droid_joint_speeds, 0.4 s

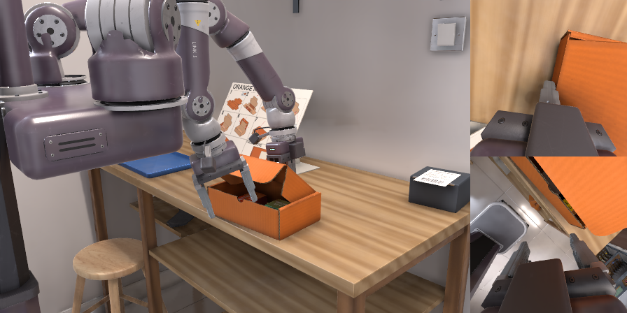R joints -37 8 80 94 47 -19 -71, 297 -80 100, 30 -7 -95, 83 -46 30, 83. L joints -20 75 7 63 17 32 -79, 536 -16 59, 2 -17 -99, -99 -10 0, 0. Torso joints 851. Base. Camera -207 -747 428, 59 76 -26, 78 -62 -3

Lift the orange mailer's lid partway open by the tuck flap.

[0.26, 0.24, 0.12, -0.05, -1.08, -0.59, -0.44, 0.01, 0.00, 0.02, -0.05, 0.03, 0.00, 0.00, 0.00, 1.00, 0.000, 0.000, 0.000, 0.000]
